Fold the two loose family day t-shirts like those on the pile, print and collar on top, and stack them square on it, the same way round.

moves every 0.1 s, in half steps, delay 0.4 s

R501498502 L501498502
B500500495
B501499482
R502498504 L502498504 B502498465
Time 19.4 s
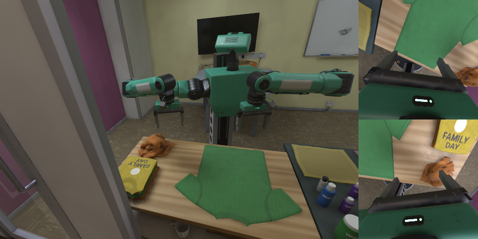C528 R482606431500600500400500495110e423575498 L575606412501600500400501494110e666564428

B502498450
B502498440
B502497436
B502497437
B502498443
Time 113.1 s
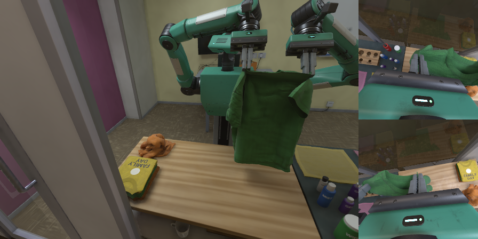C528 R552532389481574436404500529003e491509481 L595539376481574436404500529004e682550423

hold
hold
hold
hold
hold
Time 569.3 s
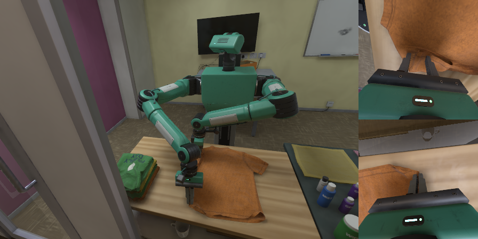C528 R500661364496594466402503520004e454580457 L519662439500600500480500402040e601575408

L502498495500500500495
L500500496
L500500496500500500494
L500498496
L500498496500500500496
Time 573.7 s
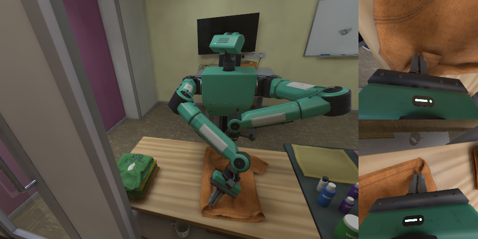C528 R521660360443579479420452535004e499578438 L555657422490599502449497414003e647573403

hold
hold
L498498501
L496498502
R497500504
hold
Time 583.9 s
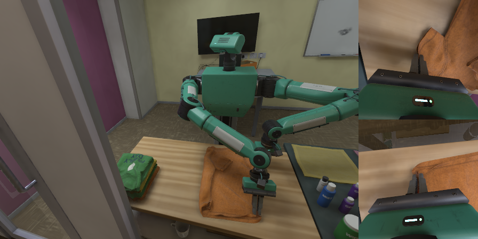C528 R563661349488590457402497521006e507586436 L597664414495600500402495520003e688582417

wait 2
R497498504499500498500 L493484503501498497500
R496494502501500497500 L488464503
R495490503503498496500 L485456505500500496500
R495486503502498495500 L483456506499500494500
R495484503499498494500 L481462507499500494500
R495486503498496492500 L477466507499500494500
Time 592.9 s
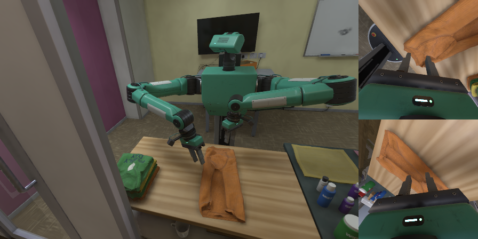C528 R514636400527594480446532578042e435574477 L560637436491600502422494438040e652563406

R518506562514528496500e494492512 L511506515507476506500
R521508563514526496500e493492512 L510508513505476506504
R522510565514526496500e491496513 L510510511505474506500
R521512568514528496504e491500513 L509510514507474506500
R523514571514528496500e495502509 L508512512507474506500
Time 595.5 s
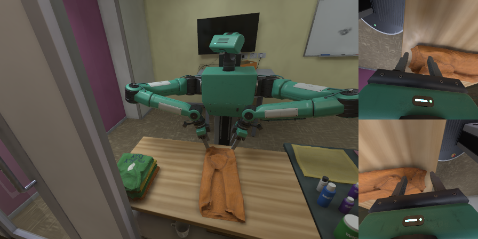C528 R532654450531595494519500598068e431578482 L566655444469595506481500402052e666579407

L501498502
hold
hold
hold
R500502500 L501502502
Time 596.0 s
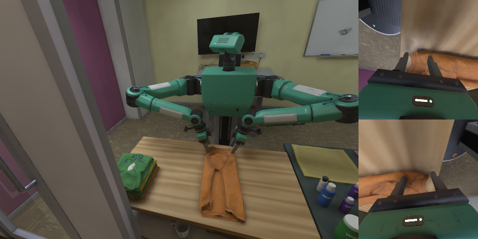C528 R533659450532595494519500598068e431582481 L566660444468595507481500402052e666583406

R501508502 L499508503
R503512501 L499512503
R503508501 L498508501
R503504501 L500504500
R504504503 L499502503
L499504503
R501504502
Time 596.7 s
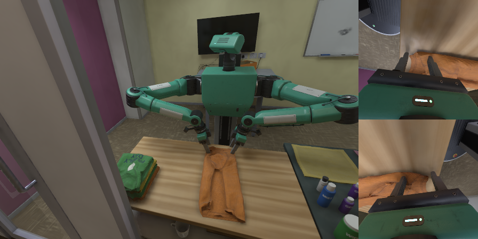C528 R534661450532595494519500598068e432583480 L566662445469595507480500402052e666585406

hold
R501502502 L499502503
hold
R503504501 L501502502
R503504501502500499494 L500504500500500500497
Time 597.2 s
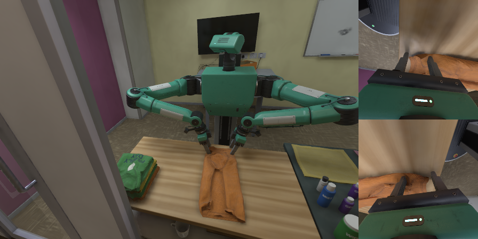C528 R534662450532595493519501598068e432584480 L566663445468595506481500402052e665585406

R502502499 L499504498
R501502497503500501492 L499502498500500500495
R498504496 L498502496
R498504496500500500494 L499502498502500499496
R500502496 L498502496
R501502497502500499494 L498504496502500499495
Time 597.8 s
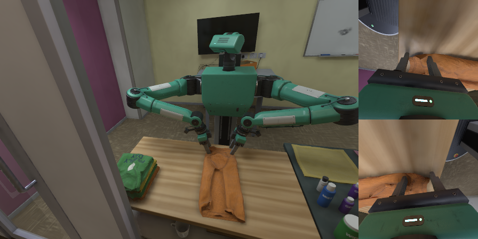C528 R534662449532595493519501598056e432584480 L565663444468595506481499402045e665585406

R500504496 L500504496
R500504496502500499494 L501502497500500500496
R500504496 L500504496
R498504496501500502494 L500504496500500500496
R499504494 L500504496
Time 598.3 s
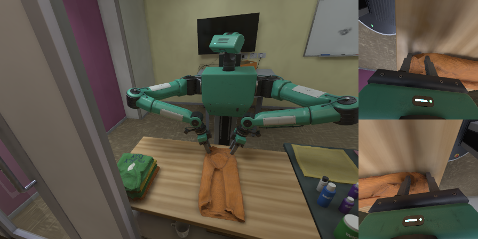C528 R534662448532595493519500598043e432584480 L565663443469595506481500402035e665585406

R500504496502500499494 L500504496502500499495
R500504496 L499504494
R498502496500500500494 L498504496500500500496
R500504496 L500504496
R500504496501500502494 L500502496500500500495
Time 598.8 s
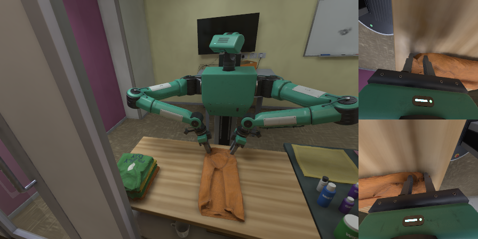C528 R533662446532595493519500598025e432584479 L565663441468595506481500402022e666585406

R500504496
R500504496502500499493 L498504496502500499494
R499504494500500500494 L498504496500500500494
R497502495 L500504496500500500500
R499504494 L500504496
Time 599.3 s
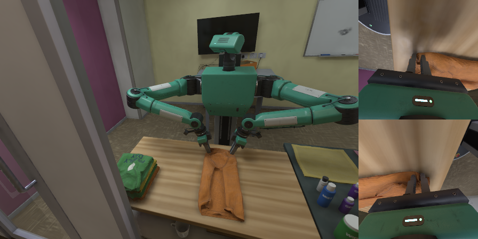C528 R533662445532595493519500598013e433584479 L565663440468595506481499402013e666585406

R500504496 L500504496
hold
hold
hold
hold
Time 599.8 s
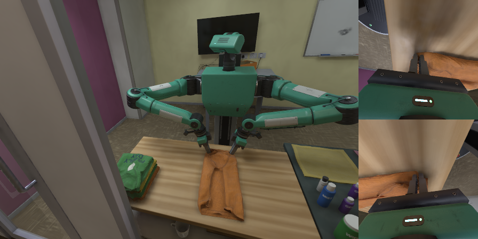C528 R533662443532595494519500598006e433584479 L564663439468595506481500402005e666585406

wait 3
R500500504 L502500504
R502496510 L502496510
R503494516 L505494515
R503492521500500500500 L505492520
R506492526 L507492528
R506492532 L506494532
R506492531 L508492531
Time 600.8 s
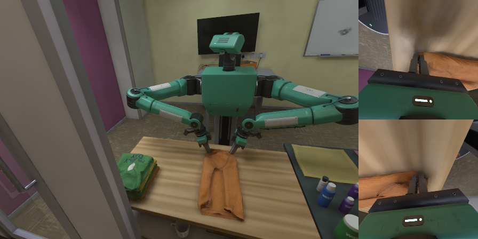C528 R533662444532595494519500598006e432584479 L564662440468595506481500402005e666585406

R506490526 L505490524
R503482512 L502482513
R501474497 L499474498e501476502
R498464486 L498462487
R497454479e500470504 L497454479
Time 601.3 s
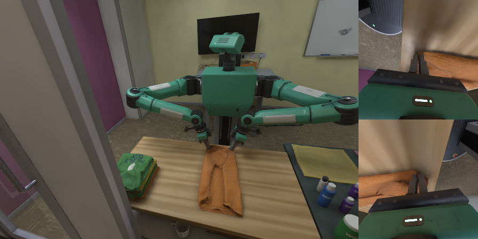C528 R534660451532595494519500598006e431583481 L566660447468595506481500402005e665585406

R497452475e501468502 L495452476
R496454473e503474501 L494454474
R494458468e503480501 L494458469
R492462464e503484501 L494462463
R493462457 L493462457
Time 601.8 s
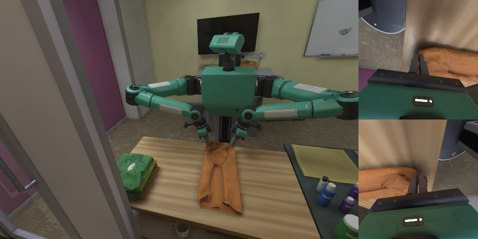C528 R534650449532595494519500598005e431577482 L565651444468595506481500402005e667577407

R493464452 L491464453
R492470451 L489468450
R489476448 L489474448
R489482448 L489480448e500492500
R490484447 L490484447
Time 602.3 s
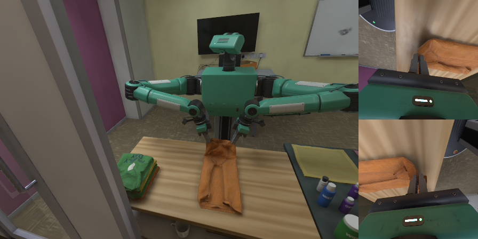C528 R531639437532595494519500598005e432572482 L563639432468595506481500402005e670572409

R490486445 L490488447
R489490443e515498480 L490490445
R491492443 L489492443
R489496443 L490494441
R488502442 L489500439
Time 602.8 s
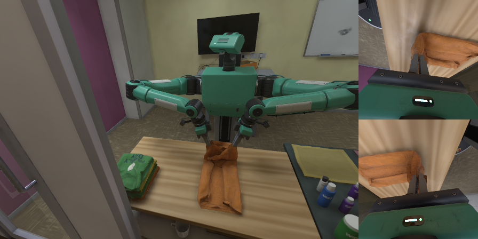C528 R529634423532595494519500598005e435571478 L560634419468595506481500402005e670571409

R488506437 L488504437
R489510434 L488512437
R488516437 L488518437
R489520439e526514470 L489520439e473512490
R488522442 L488520442
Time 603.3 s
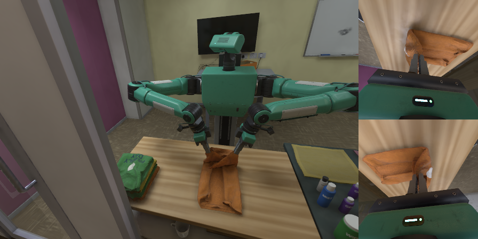C528 R525633407532595494519499598005e440573471 L557634402468595507481500402005e667573408

R490524445 L490522445
R489528448 L491526449
R490530451 L490530451
R492532455 L491532453
R492532460 L491532458
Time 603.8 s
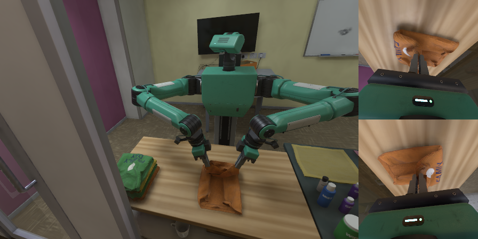C528 R522639389532595495519499598005e447577463 L554639385468595507481501402005e661577405

R492532464 L492530464
R494528469 L494528469
R495526476 L495526476
R497524479 L497524479
R497522484 L497522484
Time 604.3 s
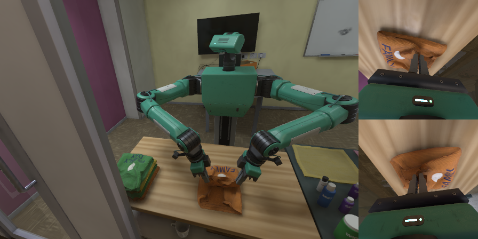C528 R519648376532595495519499598006e453584457 L551648372468595507481501402005e654583403

R498512492 L498514492
R499504498
hold
hold
hold
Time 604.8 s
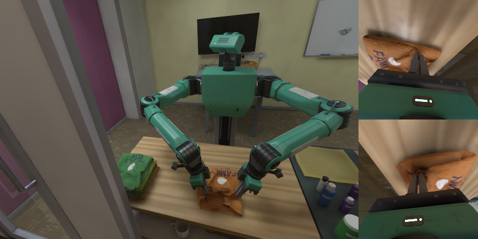C528 R518655370532595494519499598006e457588454 L550655365468595507481500402005e651588402

hold
hold
R496492502500502500500 L496494497
R493490499 L492490493500502500500
R491490495499502498500 L491490491500504500500
R493492494497504499500 L494494492
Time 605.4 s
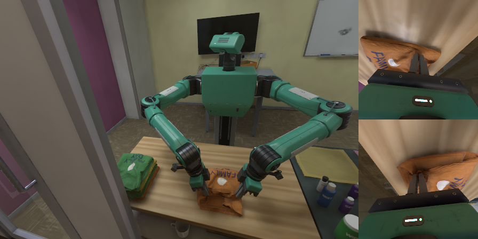C528 R518655370532595494519500598006e457588454 L550655365468595506481500402005e651588402

R493496494 L494496492498502501500
R495496494500502500500 L494498492498502501500
R497498493 L496500491
R498502490 L498502490
R498506490 L498504490
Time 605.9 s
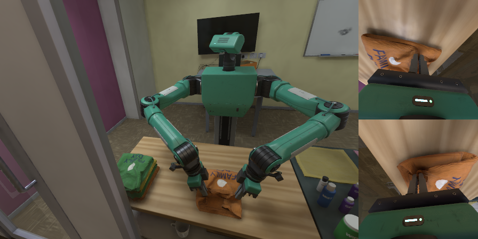C528 R516654368532594492522500598006e456588455 L548654362468595507479500402005e648588402

R498506490 L498506492
R498504496 L499504494
hold
R499498503
hold
